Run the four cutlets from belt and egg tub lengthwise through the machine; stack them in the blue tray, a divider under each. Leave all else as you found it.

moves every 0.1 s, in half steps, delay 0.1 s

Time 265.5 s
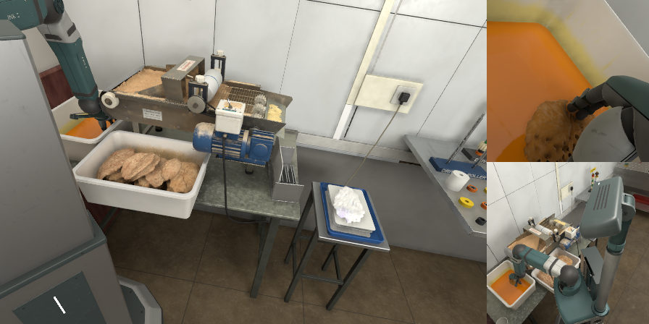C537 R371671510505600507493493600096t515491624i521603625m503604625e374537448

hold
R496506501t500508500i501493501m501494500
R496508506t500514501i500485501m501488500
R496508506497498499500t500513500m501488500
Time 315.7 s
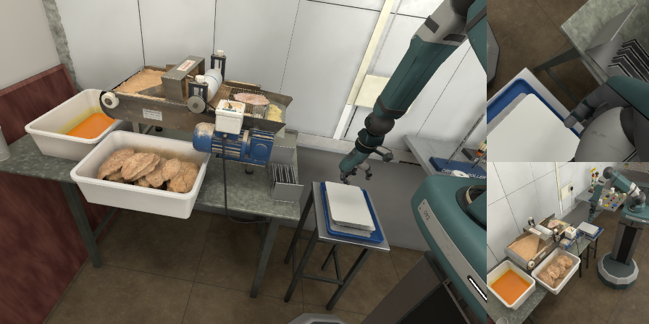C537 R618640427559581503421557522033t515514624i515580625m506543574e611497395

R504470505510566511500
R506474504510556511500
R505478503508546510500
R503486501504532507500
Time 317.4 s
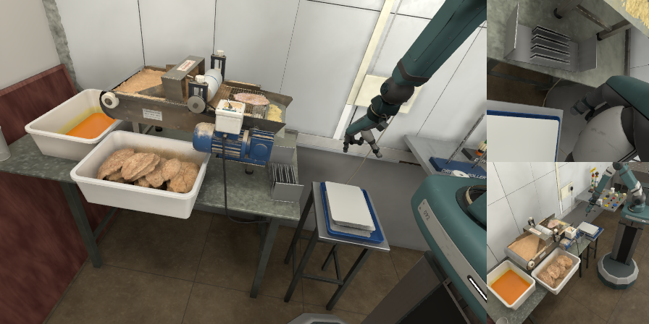C537 R610610430544589492438537569068t515490624i515603625m506543574e610475374

R418408532515488506500
R407420538515488506500
R396434543513486508500
R391446545513486508500
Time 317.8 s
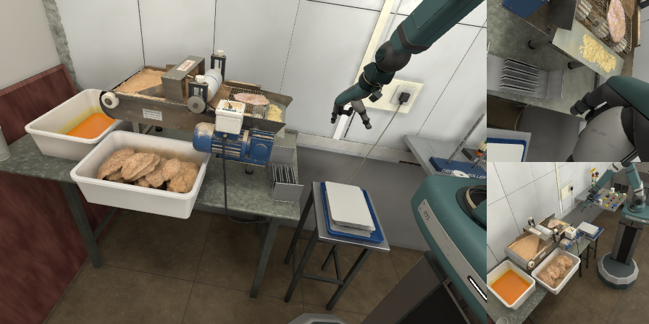C537 R593589437541591506430528566069t515490624i515603625m506543574e605466361

R386460549513488508500
R382468550512488511500
R380472551512490511500
R385474547512492511500
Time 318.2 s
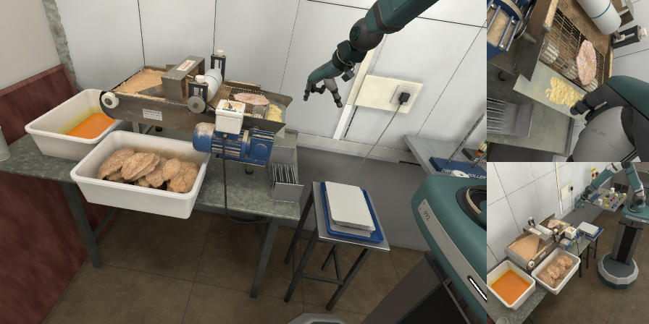C537 R569579449534592518423517561069t515490624i515603625m506543574e598468361

R400478540510492511500
R419482534510494509500
R443488524
R467494513504498505500
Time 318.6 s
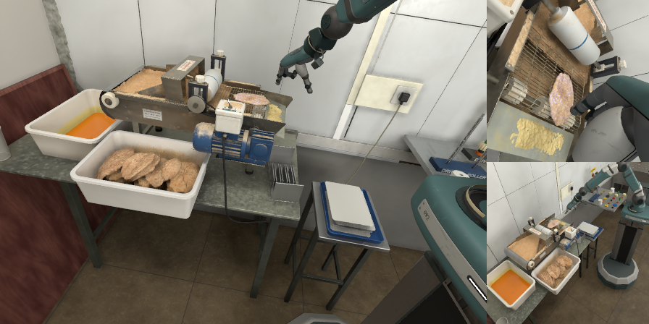C537 R547574458527593526419507558069t515490624i515603625m506543574e591472366

R485498505
hold
R498500501
hold
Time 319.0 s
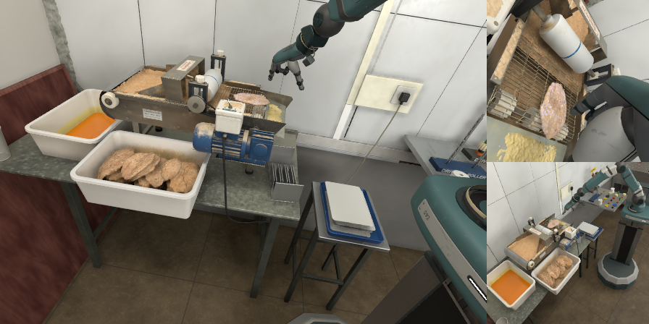C537 R543573460525593528418504557069t515490624i515603625m506543574e590473367

R500500500
Ri501501500m500500505
Rt500499500i503502500m499503521
Ri505502500m498523542
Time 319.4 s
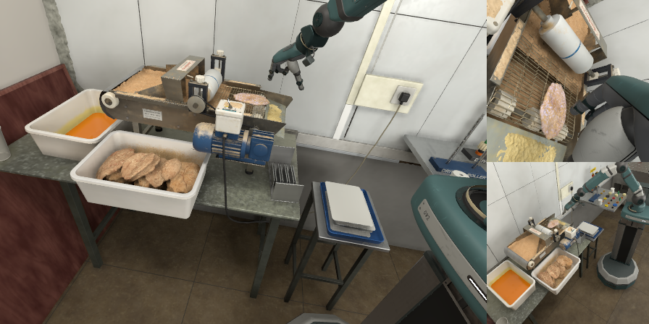C537 R543573460524593528418504557069t515490624i515603625m506543577e590473367

Rt500499499i505502499m498555544
Rt500499500m499553529
Ri502502500m500538509
Rm500518500
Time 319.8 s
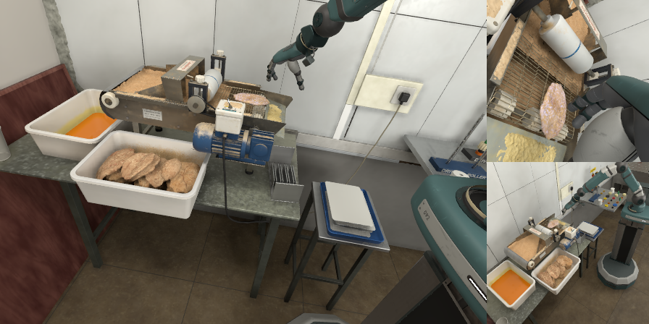C537 R543573460524593528418504557096t515488623i521605624m504594626e590473367

hold
hold
hold
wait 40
R496506508503500501500t500503501i500497501m500497500
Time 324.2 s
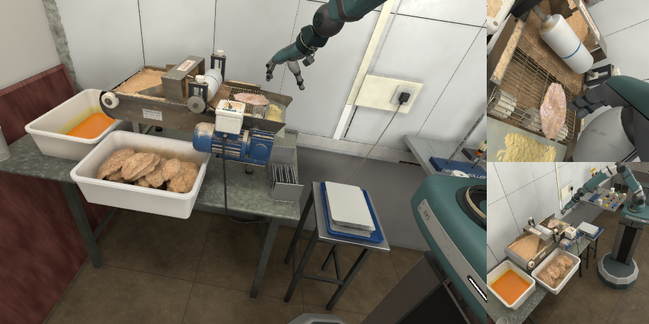C537 R543573460524593528418504557096t515488623i522606624m504606625e590473367

R491516518505500503500
R484528535510500503500
R479542549515500506500
R471554563520498508500
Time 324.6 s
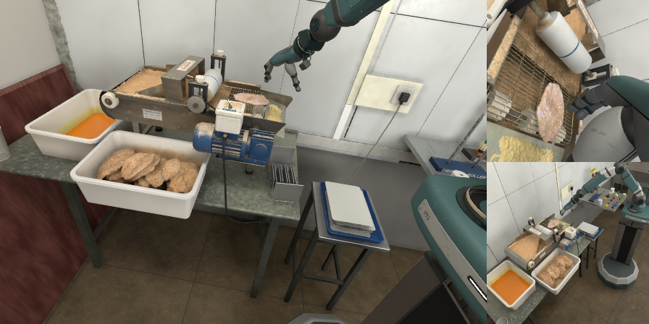C537 R541577464523592531418501557096t515490624i521603625m504603625e588476370

R466562573522498509500
R463566578525498511500
R464566574525498511500
R472562556522500509500
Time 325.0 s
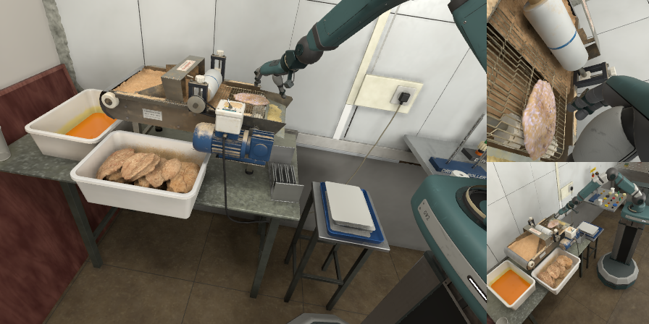C537 R534589480517588545418487556096t515491624i521603625m504603625e582490382

R482554535518500509500
R491544518515500508500
R496538506513500506500
R498530501510500503500
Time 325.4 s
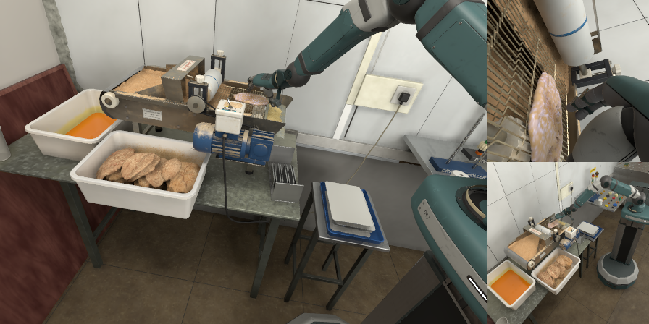C537 R529601490512582556419475553096t515491624i521603625m504603625e578503390

R497522499507500502500
R499514498
hold
R500504500500500500500i501498501
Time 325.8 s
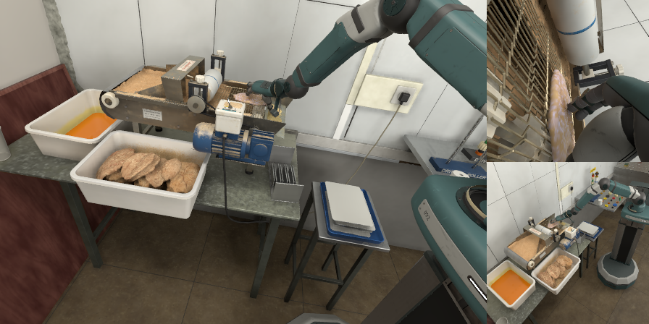C537 R529606490509579561420470551096t515491624i520604624m504603625e577507391

hold
Ri501497501
R500504500t500507500i501492501m500494500
R497506503t500513501i501488501m500488500
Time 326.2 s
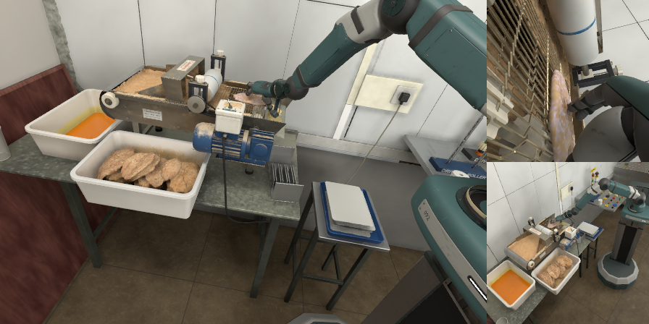C537 R529606490509579561420469551096t515491624i520604625m504603625e577507391

R495506504502498499500t500512500i501487500m500488500
R495506504t500511500i501487501m500488500
R499506504t500510500i501501501m500488500
R499502504492500494500t500511500m500489500
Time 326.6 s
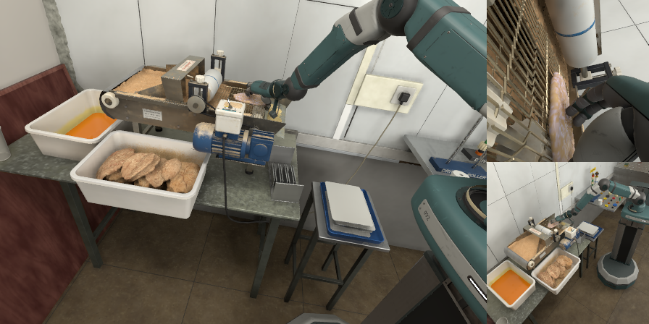C537 R527605491508577563420468550073t515505625i520595625m504590625e577508392

R497498505485500492500t500504500i501492501m500501500
R496496506484500491500t501505500i501487501m500504500
R494496506486498490500i501488500m500504500
R495498504487498492500
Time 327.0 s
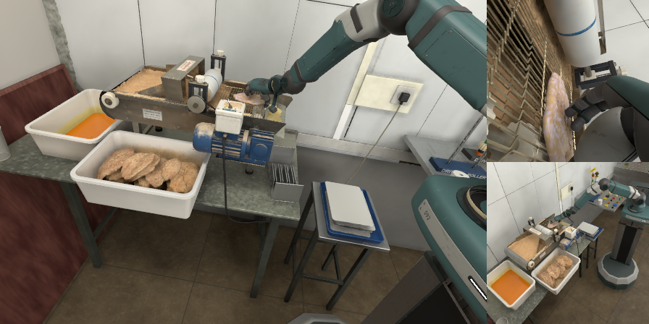C537 R527604491511581557419474552064t515511625i520593626m504585625e577507391

R497500503487500494500t501505500i501493500m500498500
R497500505490500495500t500507499i501492500m500497499
R497502505492500494500t500508499i501492500m500496499
R497502505492500496500t500509499i501491500m500496500
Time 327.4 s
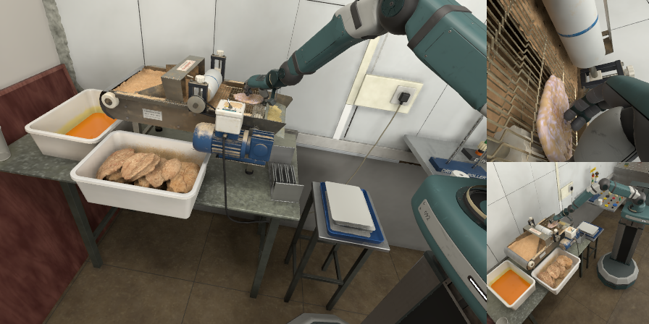C537 R526603492514585551417481553057t515514625i520588625m504584625e577508391

R497504503494500496500t500509499i501490500m500495500
R497504503t501509499i501489500m500495500
R497504503t501510498i501489499m500494499
R499506503t501507499m500495500
